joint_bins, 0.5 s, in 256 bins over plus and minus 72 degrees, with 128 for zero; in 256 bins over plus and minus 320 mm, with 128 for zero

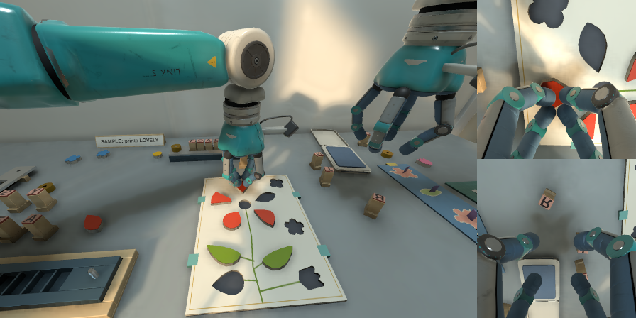R joints 70 76 -72 127 -92 81 -142, 368 -288 133, 1 0 -100, 88 48 1, 46, tips 0 -30 123, 30 0 123, 0 29 123, -30 0 123. L joints 71 1 -66 64 -116 90 -68, 435 -71 29, 0 -1 -100, -77 -64 1, 10, tips 0 13 122, 11 0 120, 0 -10 121, -10 0 121. Torso joints 446. Base. Head -10 33. Camera 165 -16 259, 82 -15 -55, -18 -98 0

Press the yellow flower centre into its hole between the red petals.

128 128 128 128 128 128 128 92 128 128 128 128 128 128 128 128 128 128 128 128 129 147 127 171 138 139 98 125 128 133 128 133 128 128 128 123 128 123 128 128 128 128 128 128 128 128
